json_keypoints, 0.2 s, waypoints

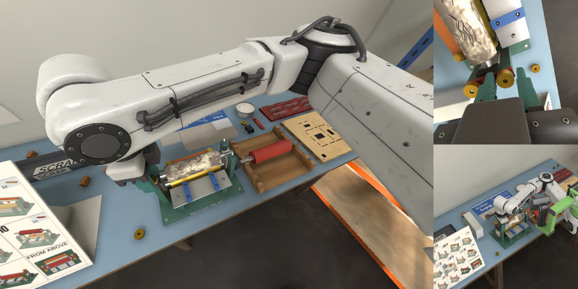R 723 238 160, 0 0 -100, -97 23 0, 33. Base. Head -25 50. Camera 512 162 479, 58 -27 -76, -43 -91 0
{"arm": {"points": [723.4, 237.8, 280.2, 749.4, 231.8, 160.2, 697.5, 244.3, 160.2]}, "base": [0.0, 0.0, 0.000], "head": [-0.439, 0.870]}

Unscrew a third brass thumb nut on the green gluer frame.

{"arm": {"points": [723.6, 237.8, 279.8, 753.1, 230.9, 159.7, 694.0, 245.0, 159.8]}, "base": [0.1, -0.1, 0.000]}
